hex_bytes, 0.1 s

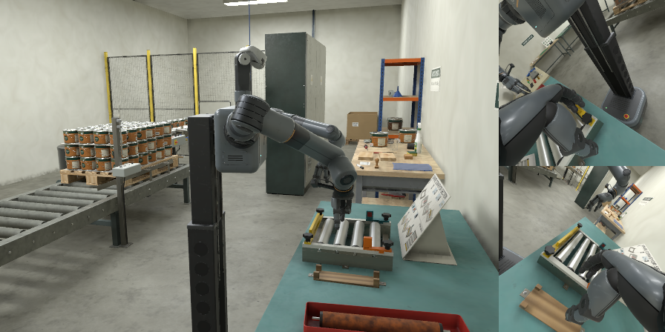R 298 454 1342, 0 100 1, 28 -1 96, 70, tips 17 3 124, 27 90 125, 6 90 125, -13 40 66. L 340 446 1894, 1 100 -1, 64 0 77, 70, tips 17 -3 124, 27 -90 125, 6 -90 125, -13 -40 66. Base. Camera 666, 0 19 98, 100 1 0

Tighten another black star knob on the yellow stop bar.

7A17AC7CD7F87F182D45480080080080080080080080080080080080080080080080080080044C800800800800800800800800800800800800800800800
